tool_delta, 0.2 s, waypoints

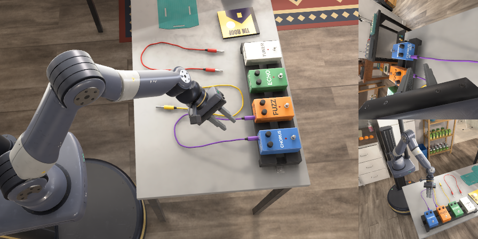R 127 1046 423, 70 66 -29, -71 55 -44, 28. Base. Camera 1162, -2 92 38, 100 2 0

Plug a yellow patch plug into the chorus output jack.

R489509487488504528500 B500500500
